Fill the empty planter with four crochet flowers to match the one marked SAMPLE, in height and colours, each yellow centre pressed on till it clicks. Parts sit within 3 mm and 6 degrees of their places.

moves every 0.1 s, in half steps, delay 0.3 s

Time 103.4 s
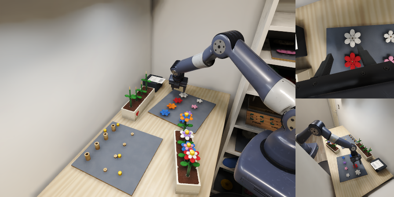C536 R554670508519589540589501455065e578567427

R510504506500508500500
R506502504
hold
hold
hold
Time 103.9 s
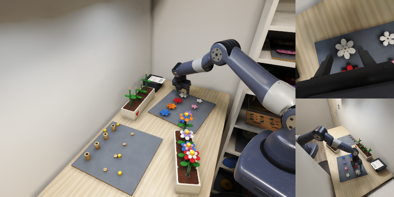C536 R561675511526590535581500441065e579574430

R498518496500502500500
R497538495500504500496
R499542494
R501528497501500502496
R502516499
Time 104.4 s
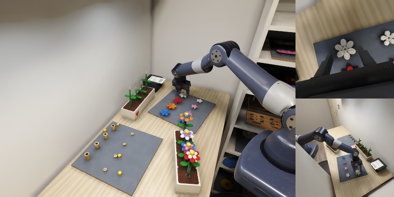C536 R560679511527590535580499440063e579577430

R502506499500500500500
hold
R501502497
R501502497500500500496
hold
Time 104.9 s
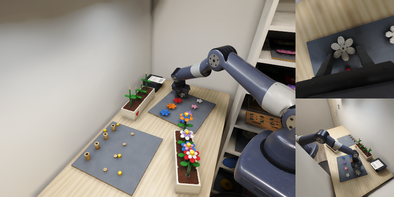C536 R560683511526590535580500440060e578580431

R500502500501500502496
hold
hold
R500502500500500500496
R500502500500500500496
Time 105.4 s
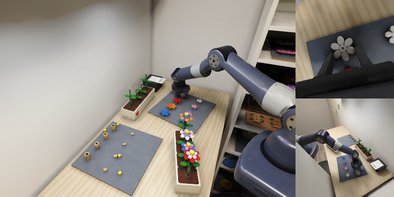C536 R561683511527590535580500440055e578580431

R500502500501500502505
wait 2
R502488499501500502490
R499470498501498502500
R494436496500488500500
R484412495500476500500
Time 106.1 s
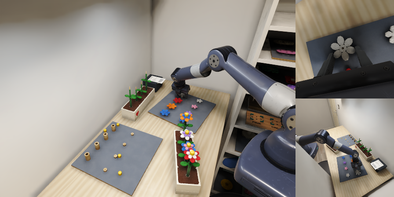C536 R560683511527590535580499440054e578580431

R470406488500466500500
R458416483500462500500
R445424479500462500500
R436434476500462500500
R428444473500462500500
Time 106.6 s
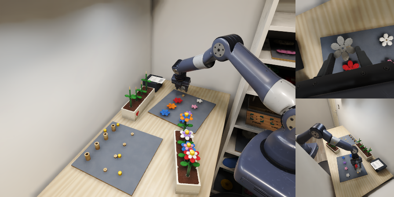C536 R555665509519590539590500457054e579562425

R424450473500460500500
R420458471500462500500
R416462471500462500500
R412468472500460500500
R412474472500460500500
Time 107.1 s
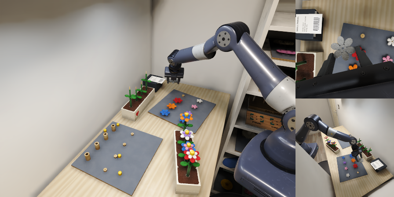C536 R537649503504590544600500492054e576552417

R413480474500462500500
R410482476501462502500
R409488483501462502500
R413492488500464500500
R436496496500474500500
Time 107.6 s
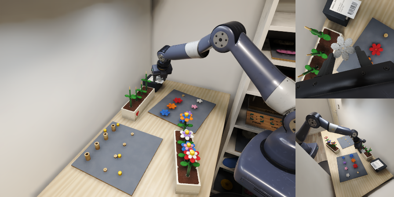C536 R512642495488590542596500528054e569554413

R462498504501482502500
R481500507501490502500
R492500506
R497500504500498500500
hold
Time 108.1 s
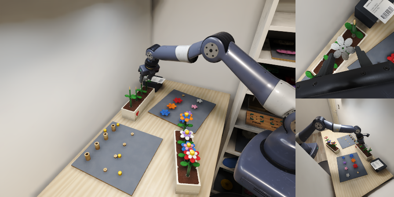C536 R495641494478590538586500551054e564563414

hold
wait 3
R504498500
hold
hold
hold
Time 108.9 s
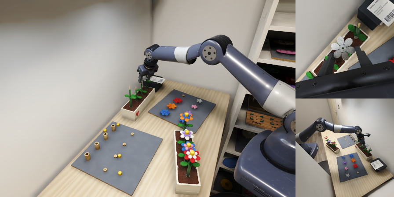C536 R494642495477590537585500553054e563564414

R492500493
R483502488
R487506491500498500500
R498510496
R504514498
R504518498
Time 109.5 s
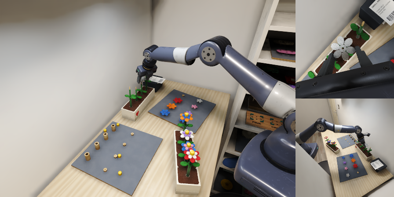C536 R491642493477590537585499553054e562566414

R502520499
R502522499
R502520499
R502514499
R502506499
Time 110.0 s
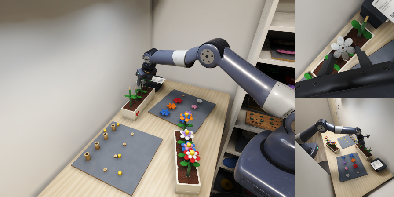C536 R491648493477590537585500553054e561568414

hold
hold
R504500498500500500510
R504498498500500500508
R503498501
hold
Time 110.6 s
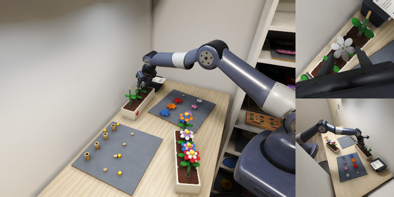C536 R491650493477590537585500553054e561569414

R509490491
R522470478501496502500
R544464462501488502500
R572474451501480502500
R592492447501474502485
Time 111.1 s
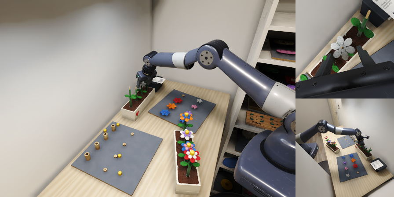C536 R493649492477590537584500554062e563564413

R600508450501472502500
R603522455501472502500
R602530458501472502500
R602536462500472500500
R601542465502472499500
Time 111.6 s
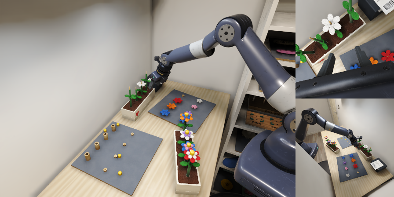C536 R514646480467589532571501570047e577541409

R601546465503472501500
R599550466501472502500
R595554470501472502500
R591560472500470500500
R580560473500472500500
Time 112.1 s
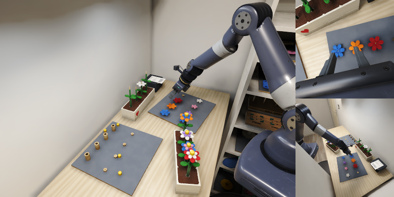C536 R540657470458588524551501586047e590537413

R562554480503478501500
R538542487503484501500
R519526493
R505512497500496500500
hold
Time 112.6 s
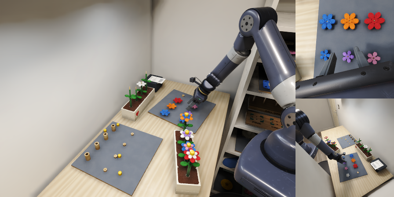C536 R561672464452587515530500595047e599544423

hold
hold
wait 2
R499498498
hold
hold
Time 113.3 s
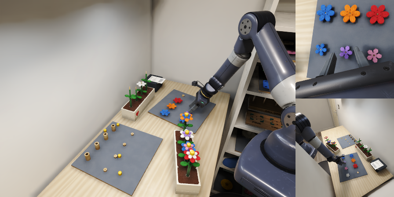C536 R561674463452586514527500596047e600546424

hold
R497518499500506500500
R494534501500510500495
R494532501
R497518499
R501508497
R502502499
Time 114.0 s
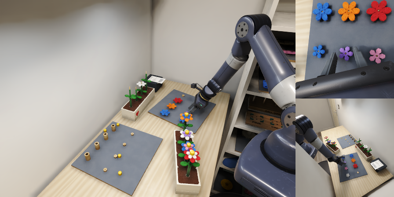C536 R560680464452587516532500595042e597550427

hold
R500500500500502500496
hold
hold
R501498497500500500496
hold
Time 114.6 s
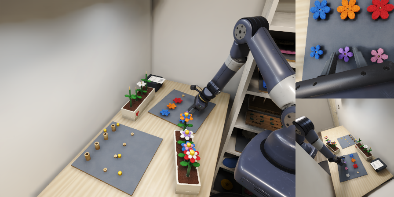C536 R560681464453587516532500595038e597551427

R502498499500500500496
R502498499500500500505
hold
hold
R502474499500500500490
R500444500
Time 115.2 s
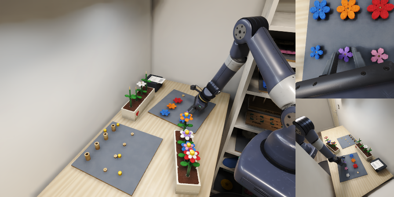C536 R560681464453587516532500595037e597551427

R493416504500508500500
R484398508501518502500
R467394514501528502500
R451402522500532500500
R437414530500534500500
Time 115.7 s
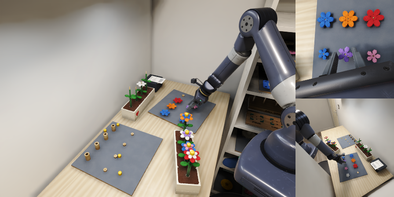C536 R559665465454587519539500592037e599538418

R429424533501534502500
R422430537501534502500
R420438538501532502500
R414446539501534502500
R411454540499534503500
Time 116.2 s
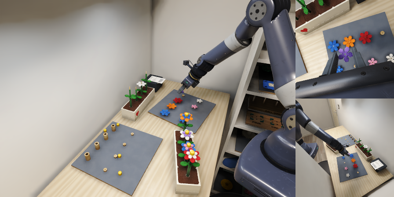C536 R542643473462587532564500577037e592529405

R407462542499536503500
R406468545501536502500
R403476544500534500500
R403484544500534500500
R409498541501532502500
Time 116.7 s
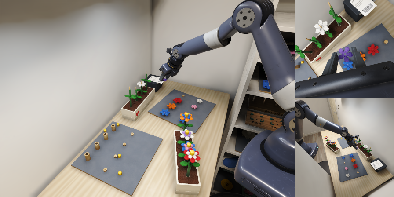C536 R517631484474587542585500553037e579536404

R415510540501530502500
R431522532501528502500
R453534522501522502500
R473534513503516501500
R489524505503510501500
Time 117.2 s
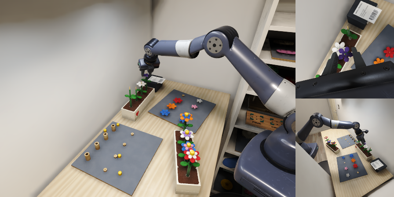C536 R494633495488587547597500526037e561562410

R498510501
R503502501
hold
hold
hold
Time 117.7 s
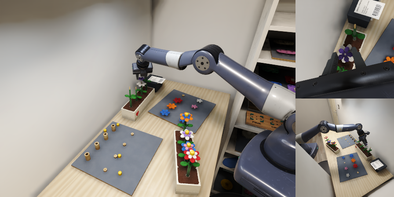C536 R490639496491587549598500518037e557573411

hold
hold
R504496500
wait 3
R501512497
R501522497500502500500
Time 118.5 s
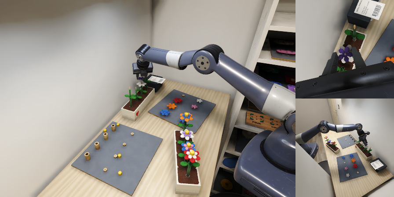C536 R490638497491587549598500518037e557573412

R502524499
R502518499
R502516499
R502516499
R504518498
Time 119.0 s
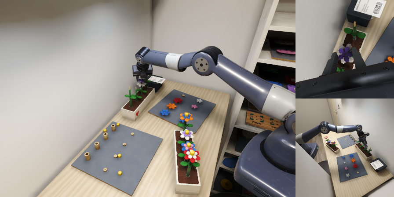C536 R490643497492587549599500517037e556575412

R504522498
hold
hold
hold
R505490497
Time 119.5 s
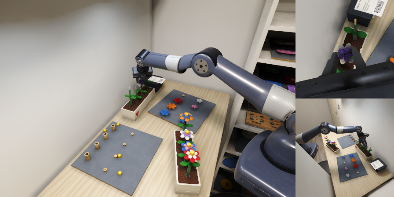C536 R489645497491586550599500517038e556576412

R505470497
R504460500
R504466498
R504482498
hold
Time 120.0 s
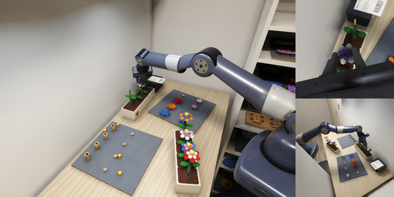C536 R490641497492587549599500517037e557574412

hold
hold
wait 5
R507466496
R515444490498498501500
R542480472493498499500
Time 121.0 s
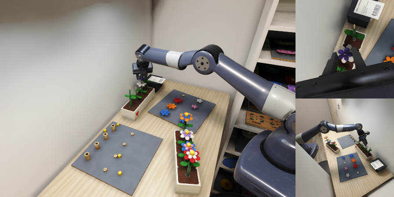C536 R490638496492587549599500517037e557573412

R564538454486500498500
R569574450483500497500
R560586454482500496500
R553598462482500496500
R545602469481500498500
